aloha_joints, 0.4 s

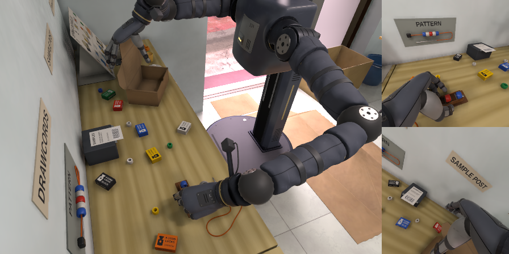R joints 90 -2 -63 76 46 -103 64, 588 86 230, 0 0 -100, 100 0 0, 96, tips 15 -12 123, 21 106 124, 4 106 125, -13 107 122, -28 104 102. L joints 11 81 -17 80 123 -49 -9, 513 491 31, 3 -57 -82, -100 -6 0, 21, tips 15 -22 124, 15 -73 126, 7 -44 72, -10 -40 63, -21 -39 57. Torso joints 472. Base. Camera 625 848 628, -23 -70 -68, -95 30 1
[0.186, 1.407, -0.296, 1.396, 2.140, -0.862, -0.165, 0.22, 0.015, -0.022, 0.124, 0.015, -0.073, 0.126, 0.007, -0.044, 0.072, -0.010, -0.040, 0.063, -0.021, -0.039, 0.057, 1.573, -0.031, -1.107, 1.332, 0.811, -1.796, 1.116, 1.00, 0.015, -0.012, 0.123, 0.021, 0.106, 0.124, 0.004, 0.106, 0.125, -0.013, 0.107, 0.122, -0.028, 0.104, 0.102, 0.472, 0.000, 0.000, 0.000]

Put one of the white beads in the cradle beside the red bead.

[0.299, 1.380, -0.324, 1.430, 2.040, -0.899, -0.048, 0.22, 0.015, -0.022, 0.124, 0.015, -0.072, 0.125, 0.006, -0.043, 0.074, -0.010, -0.040, 0.065, -0.021, -0.039, 0.059, 1.573, -0.031, -1.107, 1.331, 0.811, -1.795, 1.115, 1.00, 0.015, -0.012, 0.123, 0.021, 0.106, 0.124, 0.004, 0.106, 0.125, -0.013, 0.107, 0.122, -0.028, 0.104, 0.102, 0.472, 0.000, 0.000, 0.000]
